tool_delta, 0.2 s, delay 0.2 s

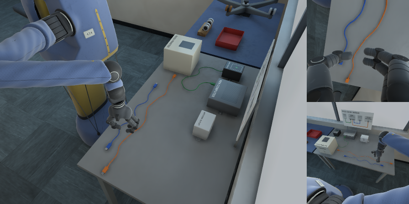R -160 903 652, 3 100 -2, 98 -3 -18, 27, tips 0 -26 159, 15 24 160, -15 24 160. Base. Camera 976, -1 73 68, 100 1 0

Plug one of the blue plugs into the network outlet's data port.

R436439520500499522501t500500500i500500500m500500500 B500500501
